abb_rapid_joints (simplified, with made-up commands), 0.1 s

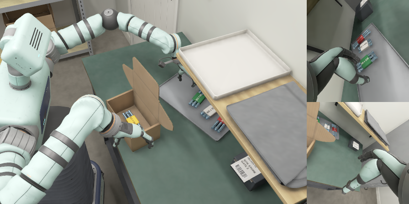R joints 152 96 -104 121 -110 95 -154, 454 -261 1140, 0 0 -100, 100 0 0, 81, tips 13 -10 103, 18 89 104, 3 90 105. L joints 105 55 -88 70 111 -57 20, 696 169 939, 3 9 -100, -84 55 3, 50, tips 13 -8 104, 18 -70 105, 4 -70 105. Torso joints 166. Base. Camera 480 -701 1856, 5 64 -77, 100 -7 1
T_ROB_R: MoveAbsJ [152.5,96.2,-103.9,121.3,-110.0,94.6,-154.1], v10, fine, tool0;
T_ROB_R: g_MoveTo 80.6;
T_ROB_R: Set_thumb [12.6,-10.3,103.3];
T_ROB_R: Set_index [17.8,89.0,104.3];
T_ROB_R: Set_middle [3.4,89.6,105.3];
T_ROB_L: MoveAbsJ [104.9,54.6,-87.7,70.5,111.0,-57.1,20.4], v10, fine, tool0;
T_ROB_L: g_MoveTo 49.7;
T_ROB_L: Set_thumb [12.8,-7.9,104.5];
T_ROB_L: Set_index [17.6,-70.0,105.2];
T_ROB_L: Set_middle [3.8,-70.4,105.2];
Set_torso [166.1];
Set_base [0.0,0.0,0.0];

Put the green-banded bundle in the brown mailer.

T_ROB_R: MoveAbsJ [152.5,96.2,-103.9,121.4,-110.0,94.7,-154.1], v10, fine, tool0;
T_ROB_L: MoveAbsJ [100.9,45.1,-84.0,55.7,112.3,-55.5,7.4], v600, fine, tool0;
T_ROB_L: g_MoveTo 49.4;
T_ROB_L: Set_thumb [12.8,-8.1,104.5];
T_ROB_L: Set_index [17.6,-69.8,105.2];
T_ROB_L: Set_middle [3.8,-70.3,105.2];
Set_base [0.1,-0.1,0.0];
